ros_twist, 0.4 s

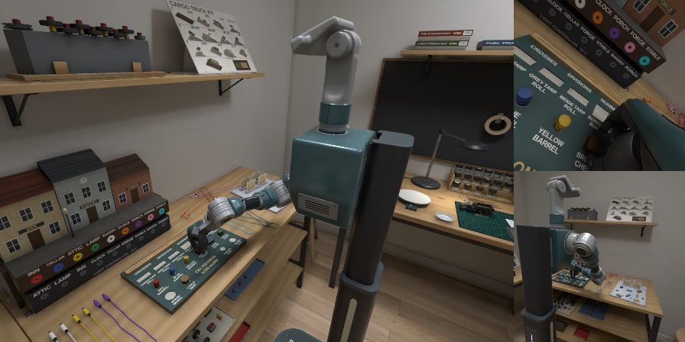R 442 131 35, 0 -1 -100, 100 -1 0, 12, tips 15 27 124, 16 64 125, 6 44 70, -10 40 62, -22 40 56. Base. Camera -118 651 680, 48 -78 -40, -85 -53 2

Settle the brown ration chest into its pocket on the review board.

twist: {linear: {x: -0.001, y: 0.001, z: 0.009}, angular: {x: 0.00, y: 0.00, z: 0.00}}
gripper: {position: 0.013}
thumb: {thumb_x: 0.000, thumb_y: 0.004, thumb_z: 0.000}
index: {index_x: 0.000, index_y: 0.000, index_z: 0.000}
middle: {middle_x: 0.000, middle_y: 0.000, middle_z: 0.000}
ring: {ring_x: 0.000, ring_y: 0.000, ring_z: 0.000}
little: {little_x: 0.000, little_y: 0.000, little_z: 0.000}
cmd_vel: {linear: {x: 0.000, y: 0.000}, angular: {z: 0.000}}
